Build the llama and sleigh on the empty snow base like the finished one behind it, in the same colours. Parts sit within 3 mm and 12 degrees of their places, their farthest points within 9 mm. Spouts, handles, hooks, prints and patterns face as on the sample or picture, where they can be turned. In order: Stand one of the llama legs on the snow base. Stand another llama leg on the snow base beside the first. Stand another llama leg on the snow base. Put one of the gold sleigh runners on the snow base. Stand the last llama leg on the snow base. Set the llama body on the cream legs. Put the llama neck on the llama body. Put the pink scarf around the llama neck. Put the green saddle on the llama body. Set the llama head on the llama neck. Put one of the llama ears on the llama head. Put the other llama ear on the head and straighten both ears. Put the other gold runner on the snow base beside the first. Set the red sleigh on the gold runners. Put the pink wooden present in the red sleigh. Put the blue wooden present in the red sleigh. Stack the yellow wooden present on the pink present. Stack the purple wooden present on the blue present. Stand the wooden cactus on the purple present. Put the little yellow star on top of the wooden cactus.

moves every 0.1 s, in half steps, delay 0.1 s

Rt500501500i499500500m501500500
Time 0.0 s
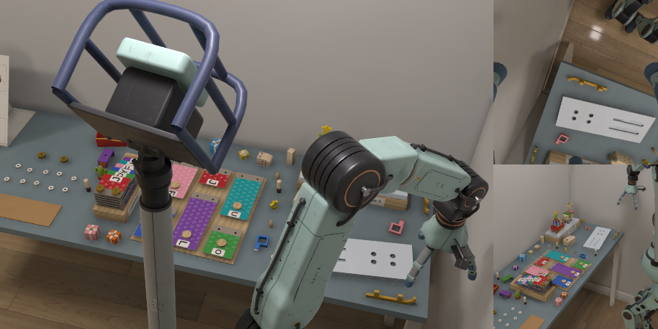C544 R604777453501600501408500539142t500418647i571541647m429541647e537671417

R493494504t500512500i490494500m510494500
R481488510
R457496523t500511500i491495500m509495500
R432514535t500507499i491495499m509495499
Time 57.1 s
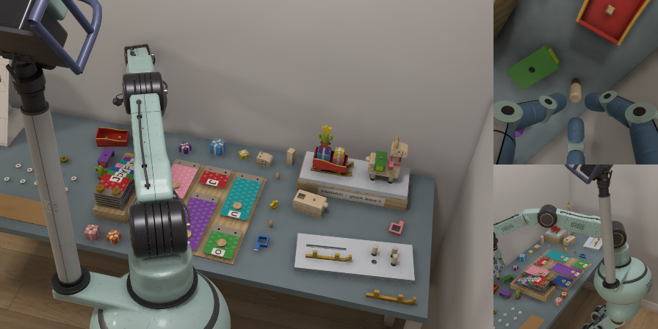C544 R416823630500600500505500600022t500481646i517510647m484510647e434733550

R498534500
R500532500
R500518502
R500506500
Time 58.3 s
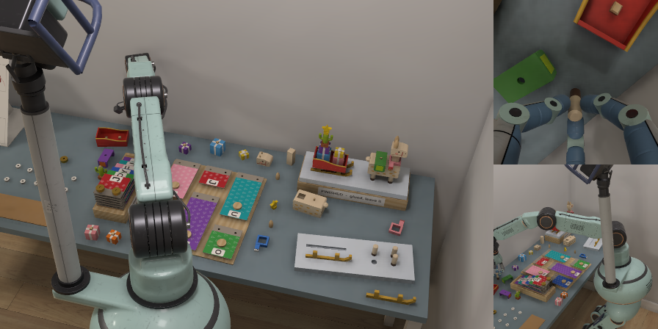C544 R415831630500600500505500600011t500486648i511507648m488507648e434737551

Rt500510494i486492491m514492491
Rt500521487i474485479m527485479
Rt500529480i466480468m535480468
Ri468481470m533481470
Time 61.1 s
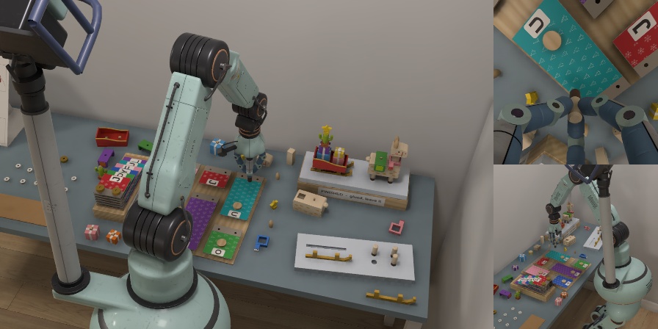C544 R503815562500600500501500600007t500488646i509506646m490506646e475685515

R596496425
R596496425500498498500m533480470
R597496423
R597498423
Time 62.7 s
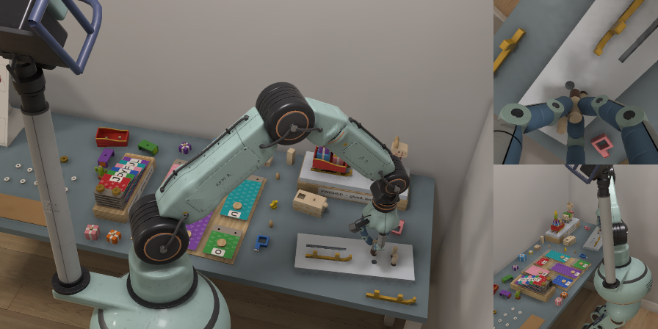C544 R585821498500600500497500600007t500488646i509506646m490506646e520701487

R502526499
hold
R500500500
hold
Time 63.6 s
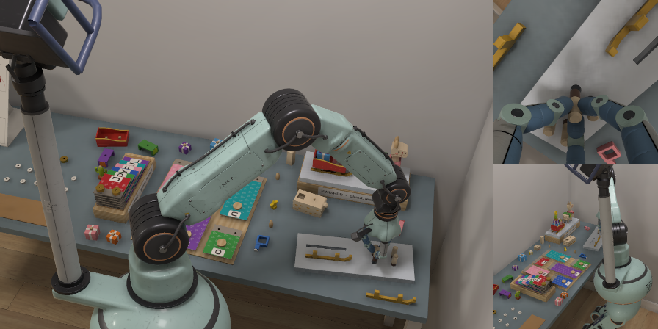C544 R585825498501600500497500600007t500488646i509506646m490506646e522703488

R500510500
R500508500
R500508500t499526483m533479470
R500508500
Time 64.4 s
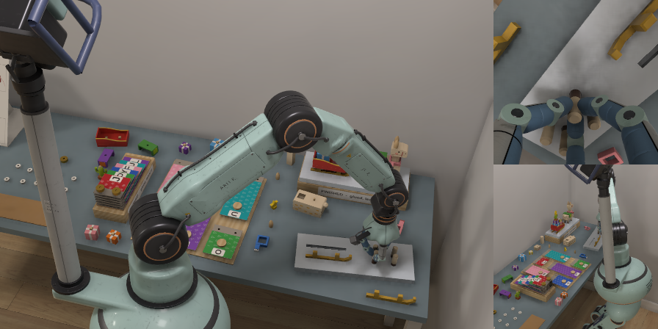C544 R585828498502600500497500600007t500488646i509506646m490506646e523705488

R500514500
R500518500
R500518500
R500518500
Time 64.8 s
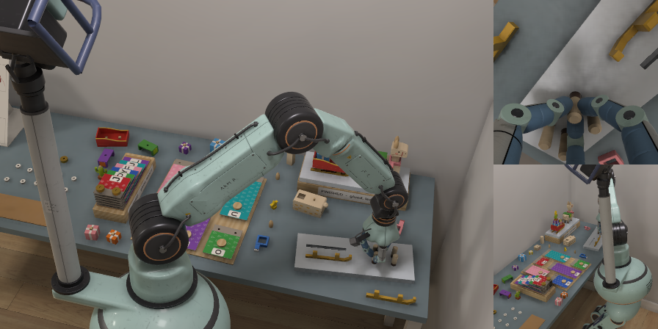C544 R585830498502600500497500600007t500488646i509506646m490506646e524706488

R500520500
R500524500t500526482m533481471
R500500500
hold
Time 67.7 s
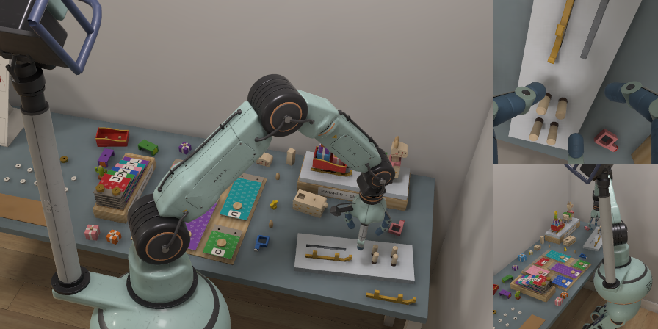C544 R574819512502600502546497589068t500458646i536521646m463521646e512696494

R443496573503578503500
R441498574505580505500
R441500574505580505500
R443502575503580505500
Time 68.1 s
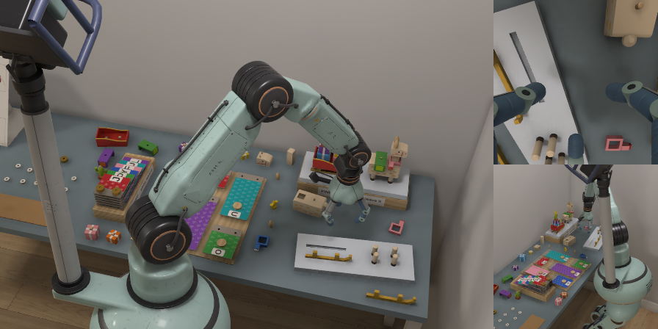C544 R563818526501600504584497554069t500458646i536521646m463521646e506693499

R443506573503578505500
R443508573505578505500
R449510568505572505500
R454512561502564507500
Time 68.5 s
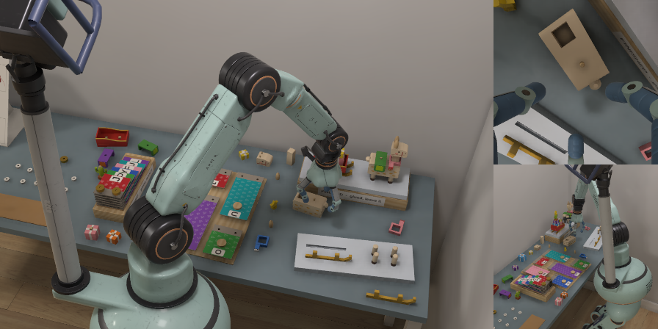C544 R548819544501600507600500491069t500458646i536521646m463521646e499693508

R465518543503548505500
R479520526501530502500
R491512512501514502500
hold
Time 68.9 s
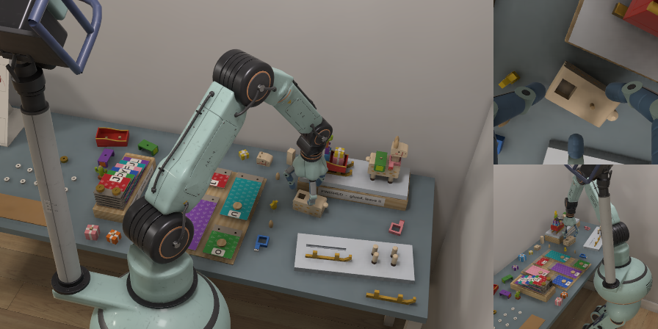C544 R541823553500600508592503461069t500458646i536521646m463521646e497695512

hold
R500512500500502500500
R500526500500504500500
R500540500
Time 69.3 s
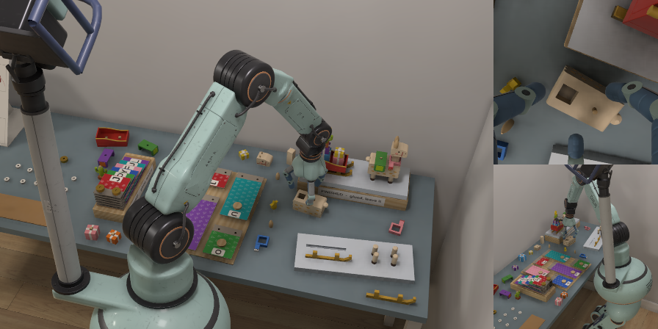C544 R541825553500600508591504459069t500458646i536521646m463521646e499697513

R500544500
R500538500
R500528500
R500516500
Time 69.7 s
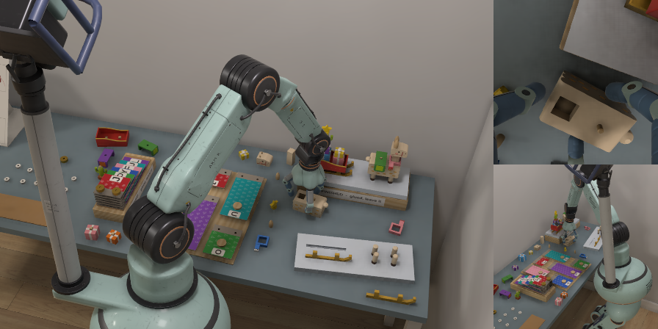C544 R541833553500600508591504459069t500458646i536521646m463521646e501701515

hold
hold
hold
Rt500511500i490494500m510494500
hold
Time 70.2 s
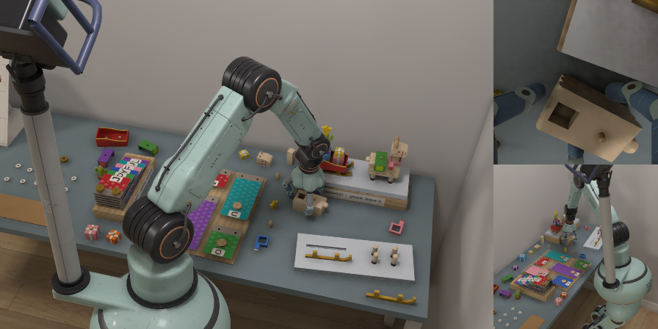C544 R541835553500600508591504459066t500459646i535520646m464521646e502702516

Rt500511500i490494500m510494500
Rt500505498i492495497m509495497
Rt500516494i478488490m523488490
Rt500525488i466482480m534481480
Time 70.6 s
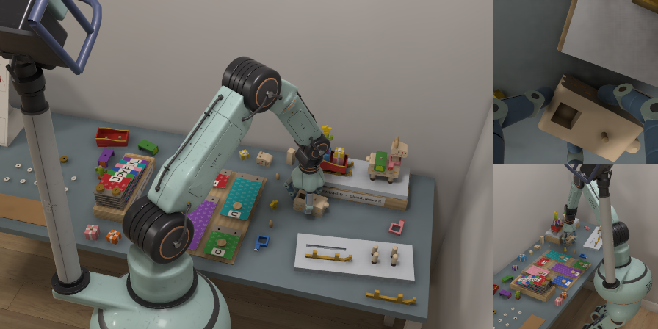C544 R541835553500600508591504459050t500468646i529515646m470516646e502702516

Rm534483481
Rt500519492i466487482m534485482
Rt500513495i467490484m533489484
Rt500511495i468491485m532491485
Rt500510496i470493487m531492487
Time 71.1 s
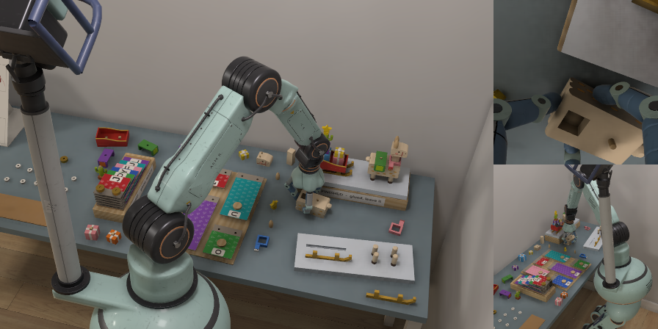C544 R541835553500600508591504459041t500476643i528511644m471512645e502702516

R500490500t500509496i470494487m530493487
R500470500i470494488m530493488
R508454492500484498500t500508497i470494487m531493487
R524448477501460496500t500507498
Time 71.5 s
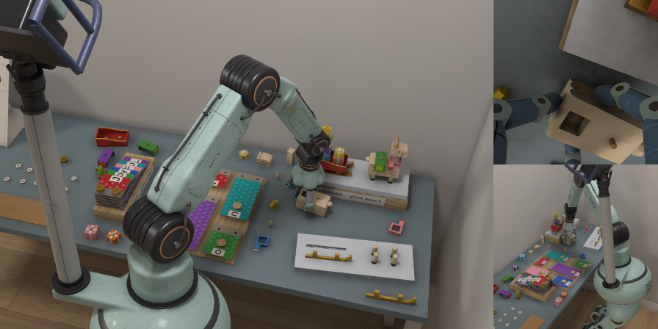C544 R542829552500600508593503463042t500476643i528513645m471513645e500698514

R537458466499440496500t500506498m531493487
R543472459497426495500i471495488m530494487
R547482458497420495500t500505498i472496489m529495488
R546486455497418495500t500504499m529496489
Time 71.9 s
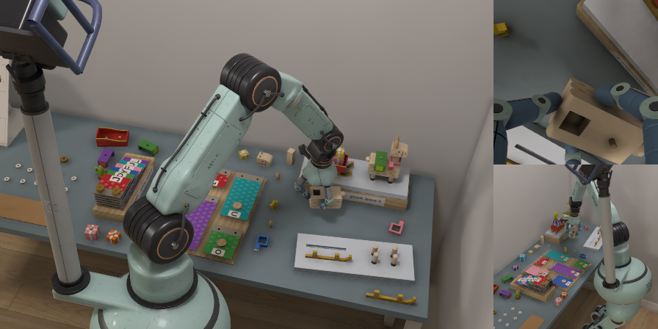C544 R551822544500600507599499515042t500476643i528513645m471513645e502696508

R546486455497418495500t500503499i472497489
R546486455499418496500t500502499m528497489
R548488456499418498500t500501499i473498489
R548488456497418497500t500501500i473498490m528497489
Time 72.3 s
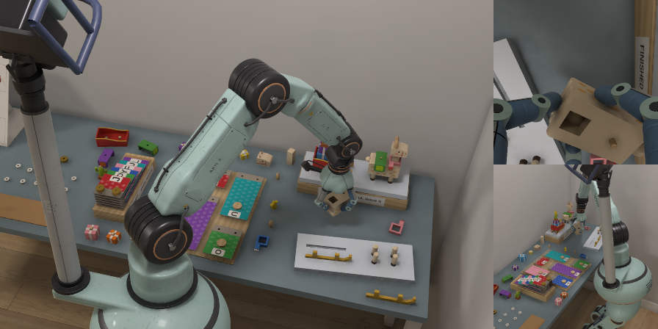C544 R560819535499600506577497564042t500476643i528513645m471514645e506696504

R548490456497418495500t500501500
R543490457499420498500i469496487m532495487
R546490455499416498500i471498489m530497488
R548492456499416498500t500501500m529497489
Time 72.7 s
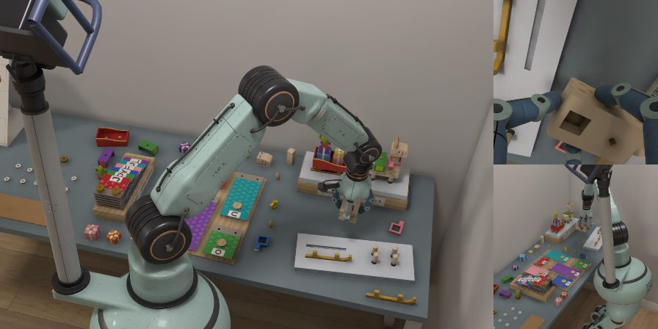C544 R571817526499600503525497597043t500475644i528513645m471514645e510697500

R546494455497418497500t500499500i472499489m529498489
R548494456499418498500
R546496455498420500500i473499490m528498489
R546498454498418500500t500509496i478490490m523489490
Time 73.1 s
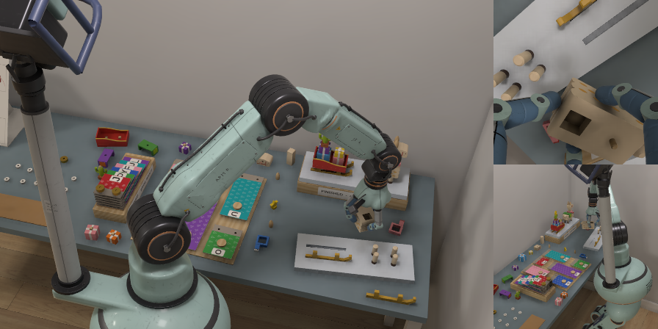C544 R583816515499600500456499590044t500475644i529514645m471515645e517701494

R547498458498418500500t500510495i476488489m524488489
R545500457498418500500t500510496i475488489m525488489
R543502457498422500500i475490490m526490489
R540504460498428500500i474491489
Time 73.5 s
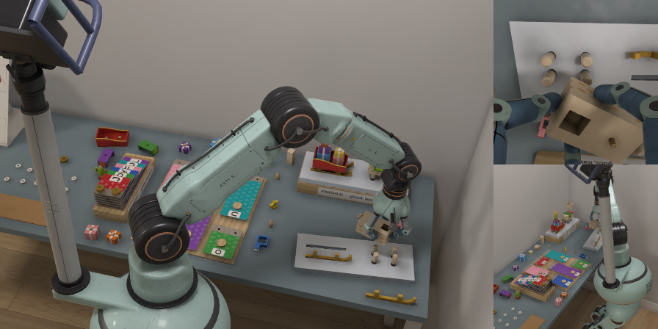C544 R593816505499600498413500549042t500476643i529512645m471512645e523706490

R535508467500438500500
R524514479500458502500i474492489m526491489
R513514487498474500500t500509496
hold
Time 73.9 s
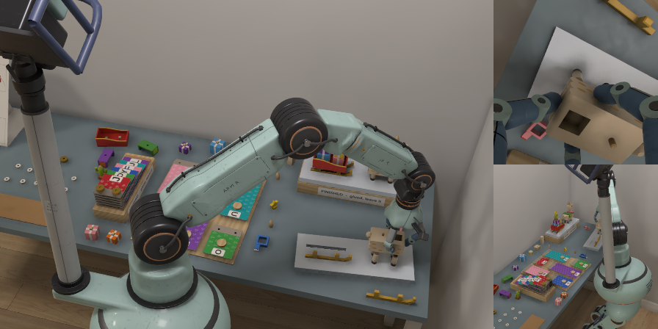C544 R599818500500600497401500516042t500476643i529512645m471512645e526710487

R500500500m526492489
R500500500
hold
R500502500
R500504500502500500500i474492489
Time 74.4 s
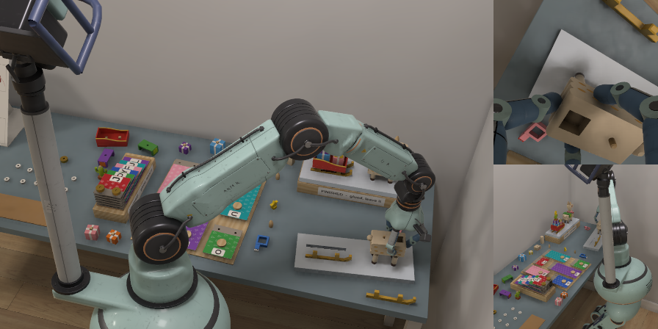C544 R599819500500600497401501515042t500476643i529512645m471512645e527710487

R498506500
R498508500
R500508500i474493489m527492489
R500508500
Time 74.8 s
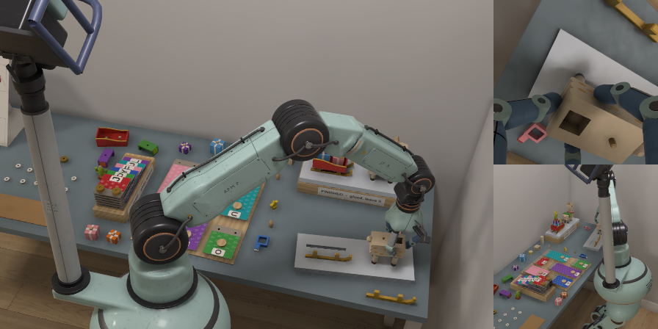C544 R599820500500600497401501515042t500476643i529512645m471512645e527710487

R500508500
R500510500i473493489
R500508500
R500508500
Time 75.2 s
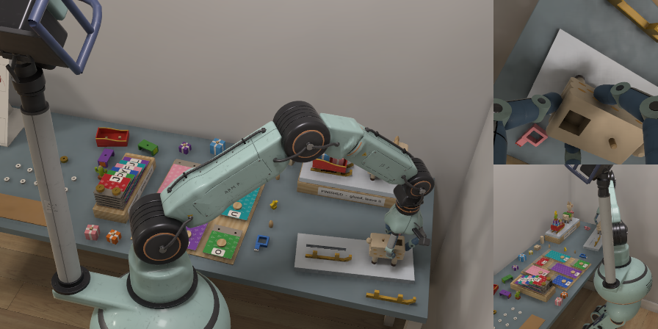C544 R599822500500600497401501515042t500476643i529512645m471513645e528712487

R500508500
R500510502m527493489
R500512502
R500512500
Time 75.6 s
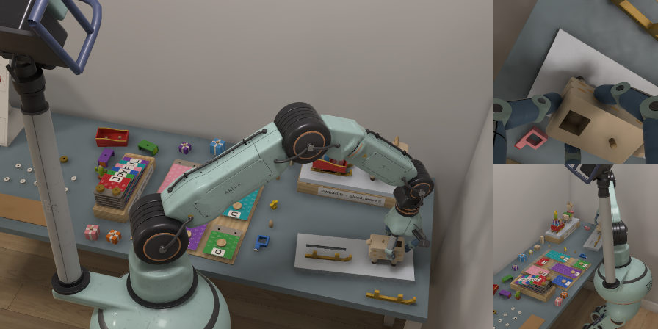C544 R599824500500600498401501515042t500476643i529512645m471513645e528712488

R500516500
R500520500m527493489
R498520500i472493489
Rt500507498m527493489
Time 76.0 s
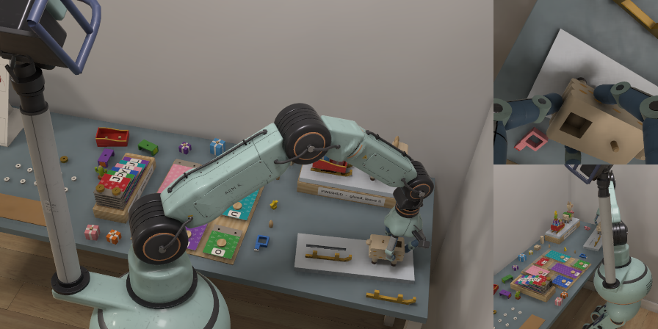C544 R599825500500600498401501515040t500478642i529512645m472512644e529713488

hold
Rt500506498i471494488
Ri472495489m527494490
R498510500t500505498i473496490m526495491
R500502500500500502500
R500498500i474497491m525496491
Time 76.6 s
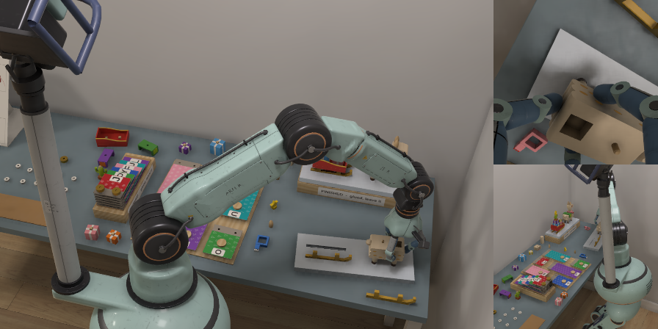C544 R599825500500600498401500515040t500477643i529511645m471512645e529713488

R500498500t500504498i473496490m526495490
hold
Rt500504499
Rm526496490
Rt500486501i511507500m489507500
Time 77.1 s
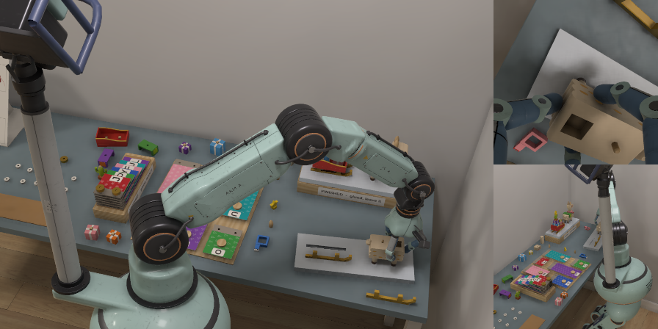C544 R599824500499600498401500515041t500477643i529512645m471512645e529713487

Rt500483500
Rt500483500i511506499m489506499
Rt500493501i510506500m490506500
Rt500499502i501503501m498503501
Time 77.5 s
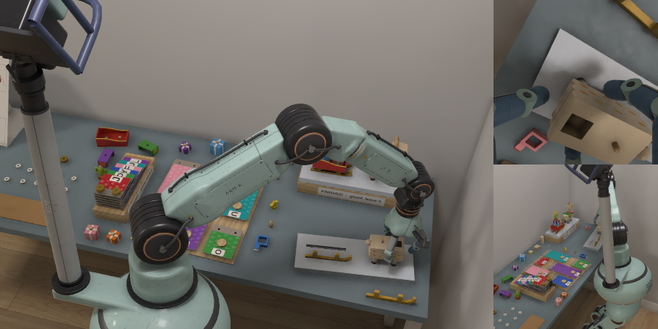C544 R599824500500600498401500515067t500461643i539518645m462518644e529713488

Rt500500503i497502502m502502502
Rm505500501
Rt500499501i496500501m504500501
Rt500499501
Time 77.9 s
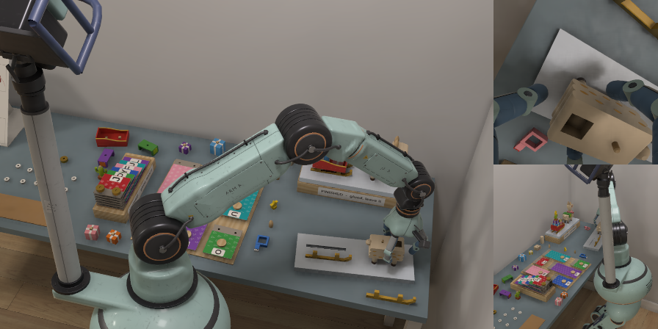C544 R599824500500600497401500515067t500460646i537520646m463521646e529713488

hold
hold
R500482500m501500500
R500458502
R494434509500504500500
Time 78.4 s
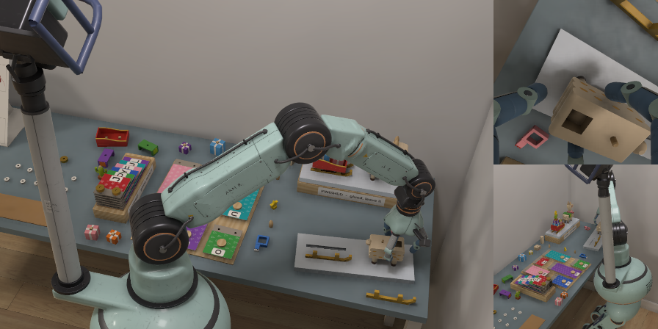C544 R599820500500600498401500515067t500459647i536520646m464521646e527711487

R487416521502512499500
R469422552504528499500
R452436581504544499500
R444446594506552499500
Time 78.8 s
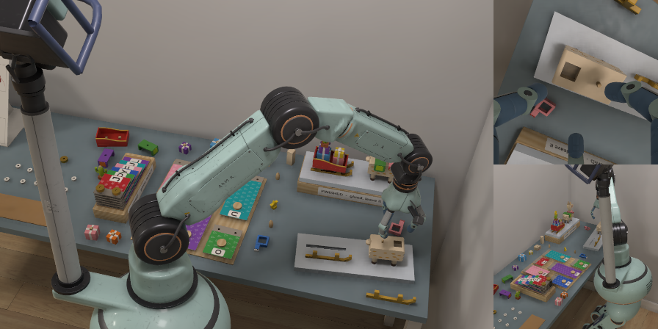C544 R592804511501600500406501535066t500459647i536520646m464521646e518700490

R444448596506554499500
R443450593508552500500
R442452595508552502500
R442452597508554502500
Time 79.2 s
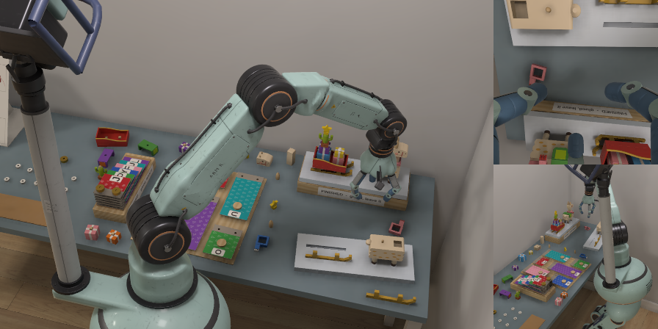C544 R581794529502600505424499565066t500459647i536521646m464521646e509694495

R444454597508554502500
R442454597509556504500
R442456597509556504500
R441456599511556505500
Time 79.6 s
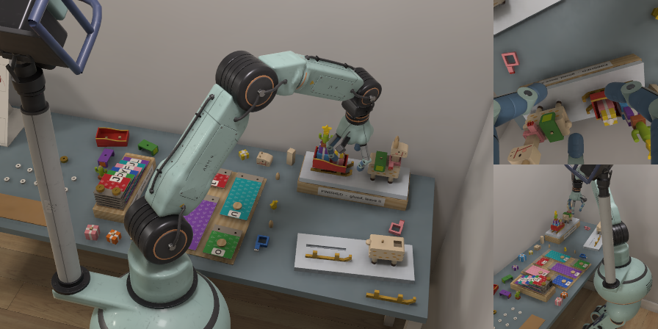C544 R566782553504599510462492592066t500459647i536521646m464521646e497688502

R441460599511554507500
R444464597509554506500
R443474599509554506500
R445514592511550507500
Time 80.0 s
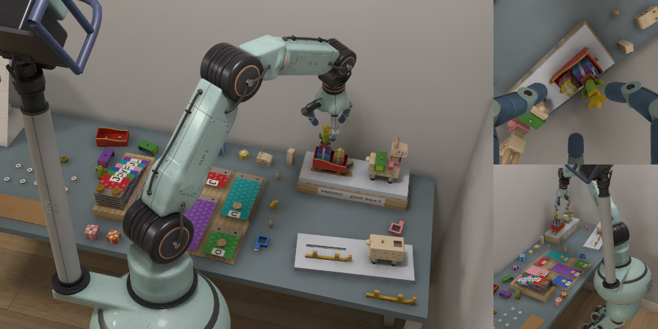C544 R553775575505599516502484599066t500459647i536521646m464521646e490687507

R452560579511544507500
R461588567509538506500
R466600558507534506500
R466606556507532506500
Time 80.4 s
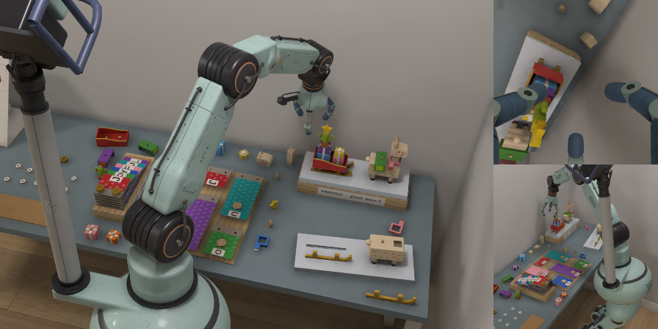C544 R544788589505598520529480593066t500459647i536521646m464521646e489691514

R466606556507530506500
R470598548505526503500
R476588541505522503500
R486566525505514503500
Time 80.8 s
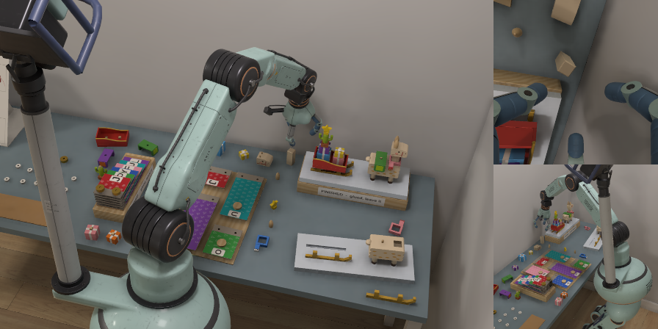C544 R536813601506597522551478583066t500459647i536521646m464521646e491705527

R493546511504506501500
R500524502
R500510500500502500500i500502500
Ri500503500
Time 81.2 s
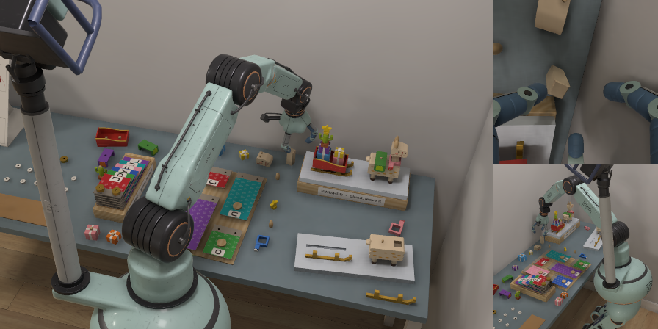C544 R535819603506597524554477581066t500459647i536519646m464521646e492709529

Ri500505501
Rt500505500i500504501m508495501
Ri494498500m508495502
Ri491496502m509495502
Ri492496503m510494501
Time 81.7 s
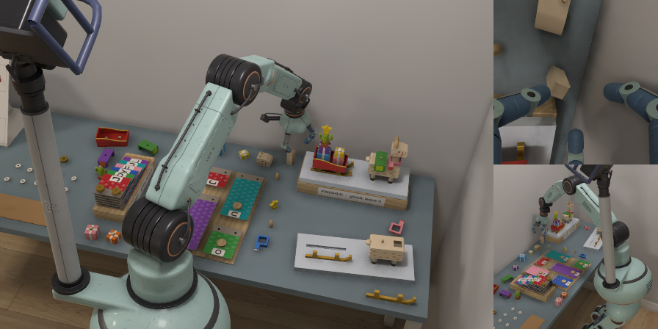C544 R535819603506597524554477581055t500464647i532519647m471517648e492709529

Ri492495502m512493499
Ri488493499m512493498
Ri487492497
hold
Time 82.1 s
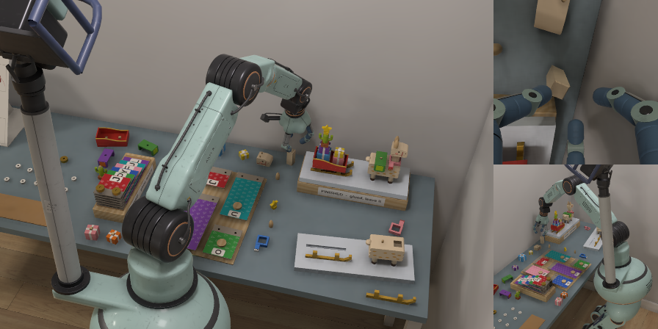C544 R535819603506597523554477581036t500464647i520512648m483510647e492709529

hold
hold
R496512499
R495526497500502500500
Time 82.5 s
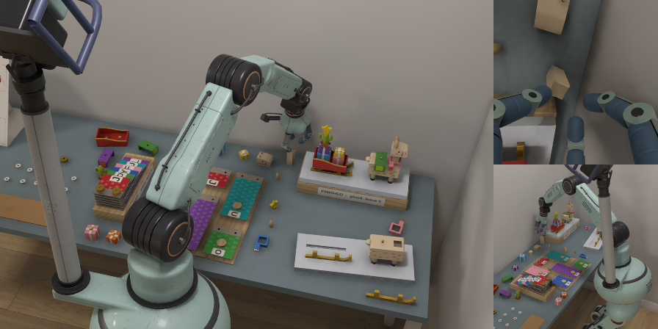C544 R535820603506597523554477581031t500464647i515509647m485509647e492709529

R495538497
R498544500
R500540500
R500528500
